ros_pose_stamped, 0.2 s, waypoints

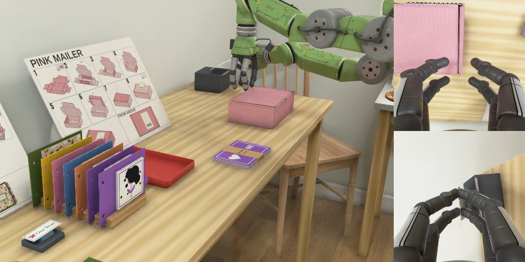R 718 -383 911, 90 -36 -24, -23 9 -97, 0, tips 19 -6 146, 18 3 145, -18 7 146, -18 -4 146. L 554 -30 912, 0 0 -100, -1 100 0, 34, tips 19 25 146, 18 -24 146, -18 -25 146, -18 24 146. Base. Camera 25 1335 1278, 42 -84 -34, -89 -46 2
right_pose: {position: {x: 0.7185, y: -0.3832, z: 0.9106}, orientation: {x: -0.443, y: 0.653, z: -0.508, w: 0.346}}
right_gripper: {position: 0.0000}
right_thumb: {thumb_x: 0.0188, thumb_y: -0.0056, thumb_z: 0.1455}
right_index: {index_x: 0.0184, index_y: 0.0029, index_z: 0.1451}
right_middle: {middle_x: -0.0184, middle_y: 0.0073, middle_z: 0.1462}
right_ring: {ring_x: -0.0184, ring_y: -0.0042, ring_z: 0.1460}
left_pose: {position: {x: 0.5537, y: -0.0296, z: 0.9124}, orientation: {x: -0.004, y: 1.000, z: 0.000, w: 0.000}}
left_gripper: {position: 0.0337}
left_thumb: {thumb_x: 0.0187, thumb_y: 0.0253, thumb_z: 0.1465}
left_index: {index_x: 0.0184, index_y: -0.0245, index_z: 0.1463}
left_middle: {middle_x: -0.0184, middle_y: -0.0245, middle_z: 0.1464}
left_ring: {ring_x: -0.0184, ring_y: 0.0245, ring_z: 0.1463}
base: {forward: 0.0000, left: 0.0000, turn_left: 0.000}

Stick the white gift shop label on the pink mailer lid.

right_pose: {position: {x: 0.7199, y: -0.3828, z: 0.9104}, orientation: {x: -0.442, y: 0.652, z: -0.509, w: 0.347}}
right_thumb: {thumb_x: 0.0188, thumb_y: 0.0030, thumb_z: 0.1412}
right_index: {index_x: 0.0184, index_y: -0.0103, index_z: 0.1384}
right_middle: {middle_x: -0.0184, middle_y: -0.0079, middle_z: 0.1389}
right_ring: {ring_x: -0.0184, ring_y: 0.0110, ring_z: 0.1383}
left_pose: {position: {x: 0.5550, y: -0.0296, z: 0.9115}, orientation: {x: -0.005, y: 1.000, z: 0.000, w: 0.000}}
left_gripper: {position: 0.0340}
left_thumb: {thumb_x: 0.0187, thumb_y: 0.0256, thumb_z: 0.1468}
left_index: {index_x: 0.0184, index_y: -0.0248, index_z: 0.1464}
left_middle: {middle_x: -0.0184, middle_y: -0.0247, middle_z: 0.1462}
left_ring: {ring_x: -0.0184, ring_y: 0.0248, ring_z: 0.1463}
base: {forward: -0.0002, left: -0.0002, turn_left: 0.000}
